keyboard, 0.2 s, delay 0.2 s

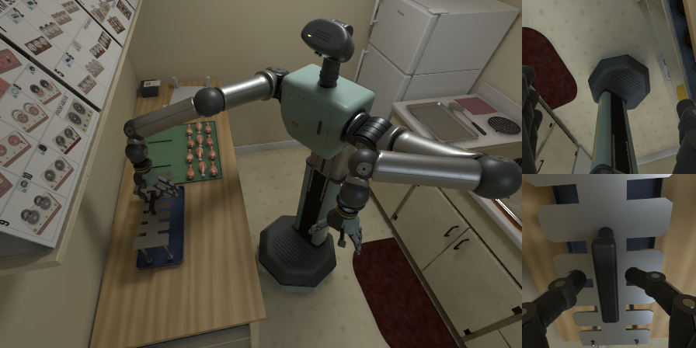R -438 909 698, 1 99 -12, 98 2 18, 36, tips 0 -31 145, 23 101 130, 0 23 146, -23 103 129. L 247 775 436, 0 100 0, -94 0 33, 126, tips 0 76 145, 23 -74 147, 0 -74 147, -23 -74 147. Base. Camera 1106, 1 74 68, 100 -1 0

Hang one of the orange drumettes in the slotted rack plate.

R> r11 w1 x2 thumb 0 1 0 middle 0 2 1
